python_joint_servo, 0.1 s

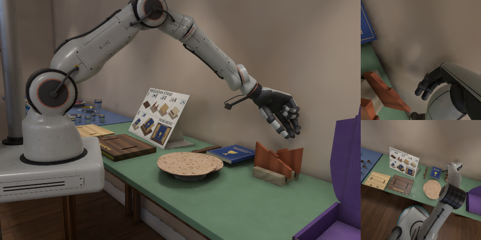R joints -10 43 80 110 -29 -136, 872 13 177, 27 -65 -71, 92 38 0, 42, tips 21 35 176, 34 98 178, 9 98 178, -14 57 94, -31 56 84. Torso joints 530. Base. Camera 148 -792 419, 33 92 -20, 94 -33 4
arm.servo_j([-0.178, 0.748, 1.401, 1.914, -0.509, -2.373])
arm.gripper.move(0.042)
arm.move_thumb(0.021, 0.035, 0.176)
arm.move_index(0.034, 0.098, 0.178)
arm.move_middle(0.009, 0.098, 0.178)
arm.move_ring(-0.014, 0.057, 0.094)
arm.move_little(-0.031, 0.056, 0.084)
torso.move(0.530)
base.move(0.000, 0.000, 0.000)

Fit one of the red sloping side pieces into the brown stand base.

arm.servo_j([-0.176, 0.762, 1.400, 1.886, -0.505, -2.346])
arm.gripper.move(0.034)
arm.move_thumb(0.021, 0.039, 0.177)
arm.move_index(0.034, 0.093, 0.178)
arm.move_middle(0.009, 0.094, 0.178)
arm.move_little(-0.030, 0.056, 0.084)
